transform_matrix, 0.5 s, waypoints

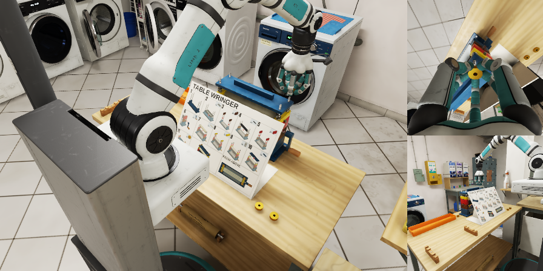R 671 -71 295, 0 0 -100, -95 32 0, 22, tips 0 -18 146, 18 -5 146, 12 15 146, -11 16 146, -18 -7 146. Base. Camera -221 -429 879, 56 50 -67, 66 -75 -1
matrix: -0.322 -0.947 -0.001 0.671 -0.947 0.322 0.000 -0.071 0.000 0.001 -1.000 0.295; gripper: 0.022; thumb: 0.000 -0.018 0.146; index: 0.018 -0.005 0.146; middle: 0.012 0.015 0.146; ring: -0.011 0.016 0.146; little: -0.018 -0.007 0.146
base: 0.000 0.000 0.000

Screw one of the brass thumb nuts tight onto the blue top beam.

matrix: -0.312 -0.950 0.000 0.673 -0.950 0.312 0.002 -0.068 -0.002 0.001 -1.000 0.287; gripper: 0.007; thumb: 0.000 0.002 0.134; index: -0.010 0.002 0.128; middle: -0.008 -0.007 0.127; ring: 0.006 -0.009 0.126; little: 0.008 0.006 0.127
